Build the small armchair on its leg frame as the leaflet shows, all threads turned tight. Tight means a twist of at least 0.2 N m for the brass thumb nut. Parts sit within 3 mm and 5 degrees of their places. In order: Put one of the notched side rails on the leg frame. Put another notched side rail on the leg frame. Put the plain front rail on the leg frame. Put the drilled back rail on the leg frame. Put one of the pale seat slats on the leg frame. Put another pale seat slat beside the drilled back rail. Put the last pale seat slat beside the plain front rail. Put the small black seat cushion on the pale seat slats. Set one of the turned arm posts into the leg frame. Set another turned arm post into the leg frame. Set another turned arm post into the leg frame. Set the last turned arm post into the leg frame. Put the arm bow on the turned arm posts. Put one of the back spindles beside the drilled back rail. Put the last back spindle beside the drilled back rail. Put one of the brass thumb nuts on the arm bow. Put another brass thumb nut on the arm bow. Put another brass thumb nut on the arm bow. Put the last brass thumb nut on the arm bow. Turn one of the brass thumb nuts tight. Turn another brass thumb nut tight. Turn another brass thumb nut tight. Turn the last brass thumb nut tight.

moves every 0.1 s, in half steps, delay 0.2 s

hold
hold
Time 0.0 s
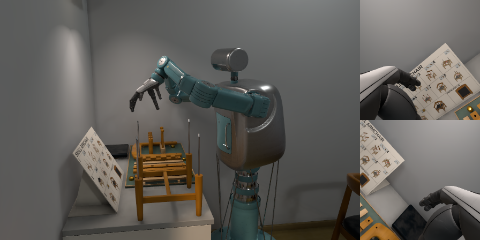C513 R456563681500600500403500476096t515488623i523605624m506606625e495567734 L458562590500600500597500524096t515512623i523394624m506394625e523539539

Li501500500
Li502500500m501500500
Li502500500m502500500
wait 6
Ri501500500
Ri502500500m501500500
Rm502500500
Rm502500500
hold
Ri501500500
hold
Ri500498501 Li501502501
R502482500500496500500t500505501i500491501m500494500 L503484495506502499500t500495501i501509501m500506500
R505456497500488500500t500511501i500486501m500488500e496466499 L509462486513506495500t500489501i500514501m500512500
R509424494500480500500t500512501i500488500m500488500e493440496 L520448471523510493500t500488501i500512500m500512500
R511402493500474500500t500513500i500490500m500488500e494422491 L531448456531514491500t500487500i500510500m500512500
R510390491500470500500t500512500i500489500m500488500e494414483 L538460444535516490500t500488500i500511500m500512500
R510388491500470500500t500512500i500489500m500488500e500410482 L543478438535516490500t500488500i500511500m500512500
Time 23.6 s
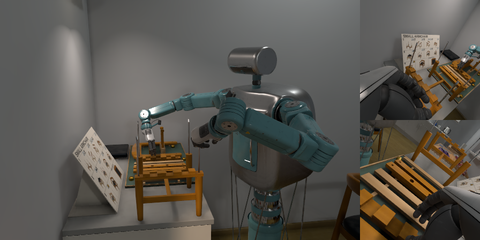C513 R460639659512599502514500401033t515523624i524571626m506571626e513570687 L523569477534557575594475477008t515465624i524442625m506441625e593567446

R502530500
R502526500
R501516496500502500500
R501506494
R501506494
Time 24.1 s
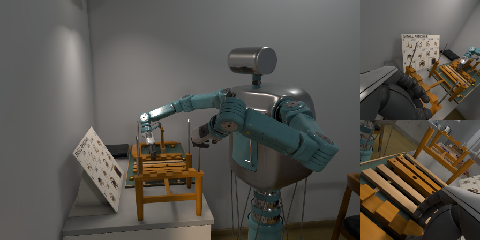C513 R460645658512599502515500401033t515523624i524571626m506571626e512573686 L523569477534557575594475477008t515465624i524442625m506441625e593567446

R500508498
R500506500
hold
hold
Rt500502501i500496500m500497500
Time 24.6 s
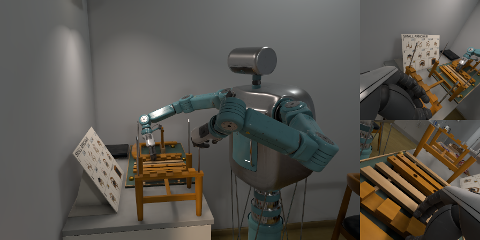C513 R460647658512599501514500401034t515522624i524571626m506571626e512573685 L523569477534557575594475477008t515465624i524442625m506441625e593567446

Rt500505501i500494500m500495500
Rt500505500i500494500m500495500
Rt500503500i500493500m500494500
Rt500507499i500496499m500497499
Rt501516496i499493497m500494497
Rt502526492i498490496m500491496
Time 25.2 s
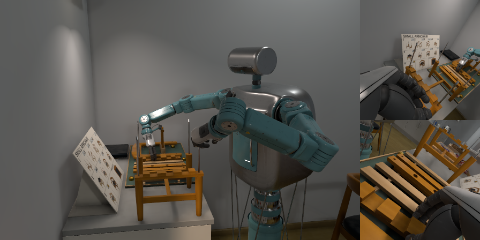C513 R460647657512599501514500401027t515524625i524566626m506566626e512573685 L523569477534557575594475477008t515465624i524442625m506441625e593567446

Rt503526491i498489496m499490495
Rt503526491i498487496m499489495
Rt503525492
Rm500488496
hold
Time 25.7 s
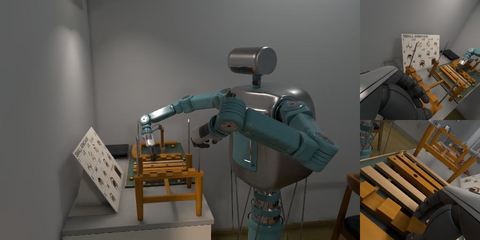C513 R460647658512599502514500401024t515527624i524566625m506566625e512573685 L523569477534557575594475477008t515465624i524442625m506441625e593567446

hold
R500474498
R501448494
R503426477
R508418457
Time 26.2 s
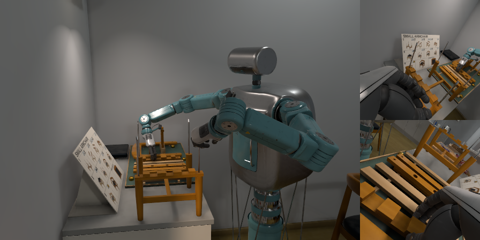C513 R460645657512599502514500401024t515527624i524565625m507566625e512573686 L523569477534557575594475477008t515465624i524442625m506441625e593567446

R508412438
R510412430
R511412425500500498500e496474499
R513414425e490474494
R513414423
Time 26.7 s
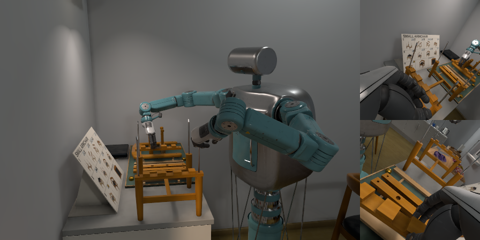C513 R462624645512599502514500401024t515527624i524565625m507566625e515566690 L523569477534557575594475477008t515465624i524442625m506441625e593567446

R511414423
R509412426500502500500
R511414425
R513414425
R511414425e469472464
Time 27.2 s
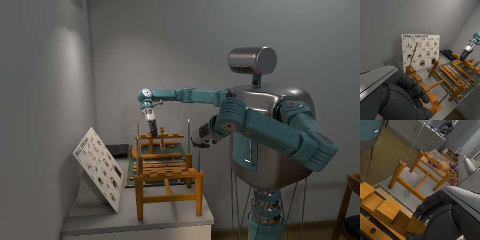C513 R465601626512599502513501401024t515527624i524565625m507566625e511560686 L523569477534557575594475477008t515465624i524442625m506441625e593567446

R511414425e465466457
R511412423e466466453
R513414423e470464450
R513416423498502500500
R512420419
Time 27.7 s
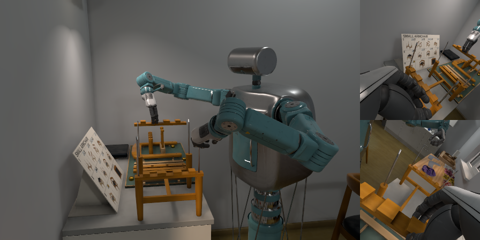C513 R468578606512599502513501401024t515527624i524565625m507566625e503553676 L523569477534557575594475477008t515465624i524442625m506441625e593568446

R513430415
R513458407
R514488404e481480439
R513518425
R507534453
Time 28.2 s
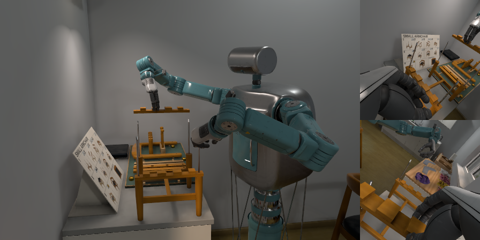C513 R471560584512599502512500401024t515527624i524565625m507566625e495543659 L523569477534557575594475477008t515465624i524442625m506441625e593567446

R504528481
R501512496
hold
hold
hold
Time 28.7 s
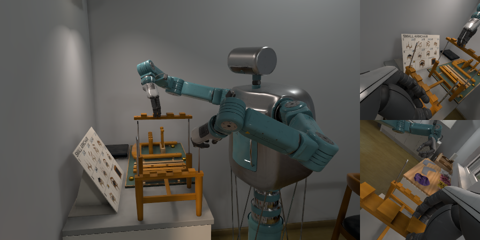C513 R473565572512599502512500401024t515527624i524565625m507566625e493544653 L523569477534557575594475477008t515465624i524442625m506441625e593567446

R500502502501504496500
R500504502501508494500
hold
R500502502500504498500
R500504500
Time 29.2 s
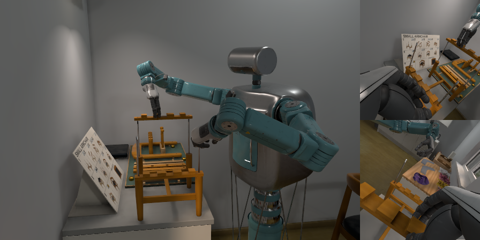C513 R473566573515599501509500400024t515527624i524565625m507566625e493544654 L523569477534557575594475477008t515465624i524442625m506441625e593567446

R500508500500500500500
R500512500
R500514500
R500510500
hold
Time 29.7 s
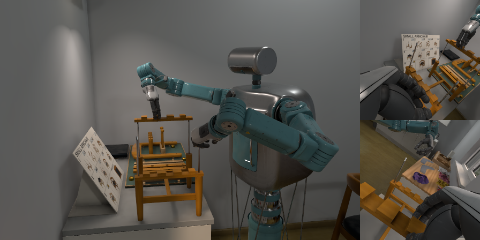C513 R474568573515599501508500400024t515527624i524565625m507566625e493545654 L523569477534557575594475477008t515465624i524442625m506441625e593567446

hold
hold
R500524500
R500548502
R500564502
R500568500e501526512
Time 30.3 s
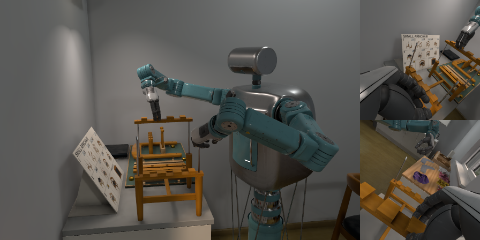C513 R474570573515599501508500400024t515527624i524565625m507566625e493547655 L523569477534557575594475477008t515465624i524442625m506441625e593567446

R500572500e500526510
R500570502e500528508
R500570502e502530510
R500570500
R500570502
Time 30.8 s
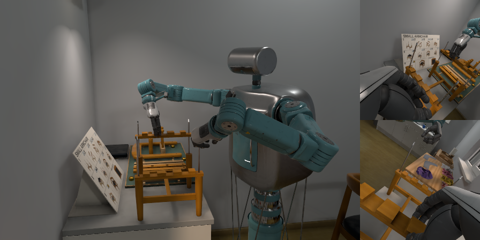C513 R474588573515599501508500400024t515527624i524565625m507566625e493555658 L523569477534557575594475477008t515465624i524442625m506441625e593567446

R500568502
R500556500502500500500
R500542500
R500522502
hold
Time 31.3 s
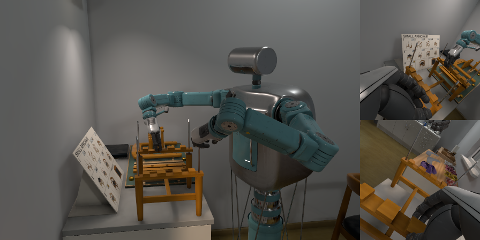C513 R474606573515599501508500400024t515527624i524566625m507566625e494563659 L523569477534557575594475477008t515465624i524442625m506441625e593567446

hold
Rt503519495i499490498m499491497
Rt501506499i500497499m500497499
Rt500499500i500501500m500501500
Rt500499500m500501500
Rt500498500i500501500m500501500
Rt500498500i500502500m500502500
Rt500495500i500505500m500505500
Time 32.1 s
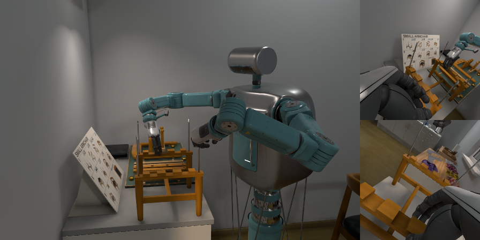C513 R474608573515599502508501400028t515525625i524568626m507569626e494564660 L523569477534557575594475477008t515465624i524442625m506441625e593567446

Ri499506499m500505499
Rt500497500i500503500m500503500
R500500498t500499500i500501500
Rm500499500
hold
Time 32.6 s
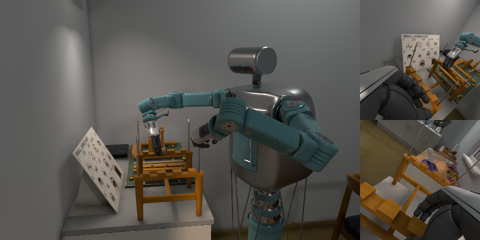C513 R474608573515599502508501400039t515520625i524573626m507574625e494564660 L523569477534557575594475477008t515465624i524442625m506441625e593567446

hold
Rt500501500
R500496500
R501474504
R501452512t500502500i500498500m500498500
R500444543499500502500t501506499i500497499e512470534
R500454576499498504500t500502500i500498500
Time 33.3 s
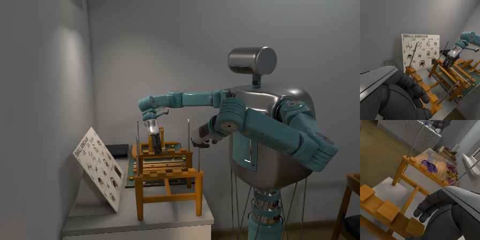C513 R474605574515599502508501400037t515521625i524573626m507573625e494563660 L523569477534557575594475477008t515465624i524442625m506441625e593567446

R498488597499498506500
R498526597500498508500t500498500
R499564584500500508500
R498586568500500508500
R499598558500498508500
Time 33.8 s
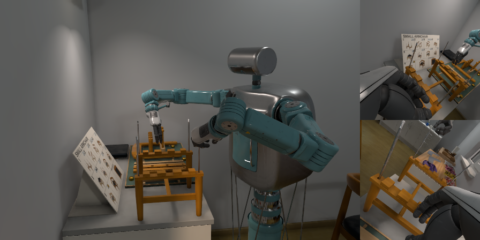C513 R473602594509600501509500400033t515523624i524571626m507571625e501560675 L523569477534557575594475477008t515465624i524442625m506441625e593567446

R500602551499498506500e530520532
R499604549499500506500
R498600546499500506500
R500586537499500506500
R501566529
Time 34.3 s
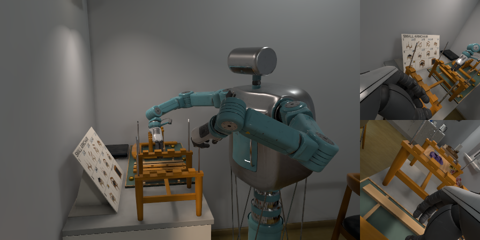C513 R473628609503600500509500400034t515523624i524571626m507571625e510567685 L523569477534557575594475477008t515465624i524442625m506441625e593567446

R500536516501500504500
hold
hold
hold
hold
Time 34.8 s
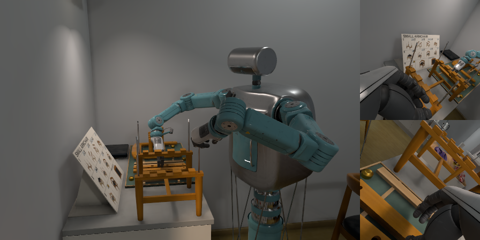C513 R473640614500600500510500400034t515522624i524571626m507571625e513570687 L523569477534557575594475477008t515465624i524442625m506441625e593567446

R501510498
R501520496500498498500
R501526496
R501524496
R501514494
R500506490
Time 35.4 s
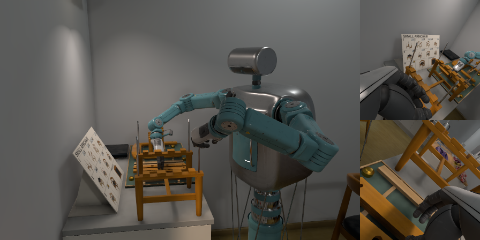C513 R473643613501600500510500401034t515522624i524571626m507571625e512572686 L523569477534557575594475477008t515465624i524442625m506441625e593567446

R500508492
R501516496t500501500
hold
hold
R500500500
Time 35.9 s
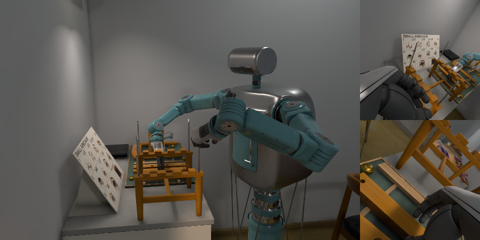C513 R473646611501600500510500401034t515522624i524571626m507571625e511574685 L523569477534557575594475477008t515465624i524442625m506441625e593567446

Rt500505500i500494500m500495500
hold
Rt500501500i500494500m500495500
Rt500501500i500498500m500499500
Rt501510497i499495498m499496498
